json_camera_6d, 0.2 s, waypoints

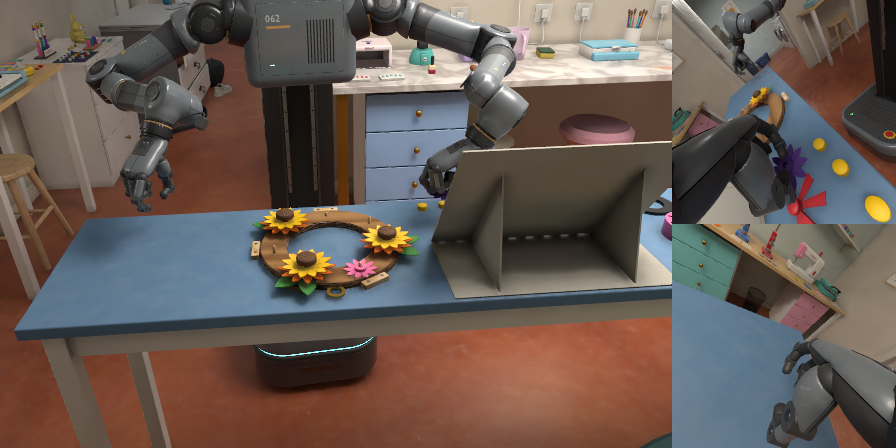R -374 -40 1134, 2 88 48, -43 45 -78, 26, tips 17 17 107, 27 76 109, 6 43 75, -13 40 67. L 233 -63 1194, 2 87 49, 100 -5 6, 6, tips 16 -30 107, 25 -60 109, 6 -44 63, -14 -42 56. Base. Camera 603, -2 -87 -49
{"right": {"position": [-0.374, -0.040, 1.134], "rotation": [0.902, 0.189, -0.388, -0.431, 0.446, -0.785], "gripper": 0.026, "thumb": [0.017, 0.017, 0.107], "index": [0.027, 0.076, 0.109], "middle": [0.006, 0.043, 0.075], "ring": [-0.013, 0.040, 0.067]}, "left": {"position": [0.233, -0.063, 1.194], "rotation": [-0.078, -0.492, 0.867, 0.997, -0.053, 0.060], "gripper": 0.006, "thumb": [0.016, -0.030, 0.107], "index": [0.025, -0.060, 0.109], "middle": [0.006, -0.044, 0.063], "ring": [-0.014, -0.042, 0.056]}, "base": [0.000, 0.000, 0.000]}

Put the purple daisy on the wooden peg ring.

{"right": {"position": [-0.374, -0.040, 1.134], "rotation": [0.902, 0.188, -0.388, -0.430, 0.446, -0.785], "gripper": 0.026, "thumb": [0.017, 0.017, 0.107], "index": [0.026, 0.076, 0.109], "middle": [0.006, 0.043, 0.075], "ring": [-0.013, 0.040, 0.066]}, "left": {"position": [0.184, -0.057, 1.184], "rotation": [-0.044, -0.493, 0.869, 0.999, -0.036, 0.030], "gripper": 0.000, "thumb": [0.018, -0.037, 0.104], "index": [0.024, -0.053, 0.105], "middle": [0.006, -0.044, 0.064], "ring": [-0.013, -0.042, 0.057]}, "base": [0.000, 0.000, 0.000]}
